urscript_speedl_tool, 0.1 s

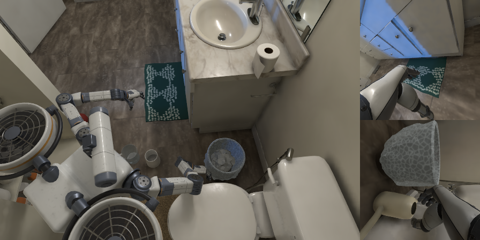R 112 1395 343, 27 75 -60, 91 1 42, 46, tips 15 16 125, 21 77 125, 4 77 125, -12 78 122, -27 80 109. L -319 1166 797, 0 100 1, -64 0 -77, 96, tips 15 12 123, 21 -106 124, 4 -106 125, -13 -107 122, -28 -104 102. Camera 1645, -2 87 49, 100 3 0

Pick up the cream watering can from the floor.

speedl(in_tool([-0.024, 0.063, 0.081, -0.06, -0.01, 0.00]), a=5) # right
rq_move(133) # right
set_thumb([0.000, 0.000, 0.000]) # right
set_index([0.000, 0.000, 0.000]) # right
set_middle([0.000, 0.000, 0.000]) # right
set_ring([0.000, 0.000, 0.000]) # right
set_little([0.000, 0.000, 0.000]) # right
speedl(in_tool([0.000, 0.000, 0.000, 0.00, 0.00, 0.00]), a=5) # left
rq_move(0) # left
set_thumb([0.000, 0.000, 0.000]) # left
set_index([0.000, 0.000, 0.000]) # left
set_middle([0.000, 0.000, 0.000]) # left
set_ring([0.000, 0.000, 0.000]) # left
set_little([0.000, 0.000, 0.000]) # left
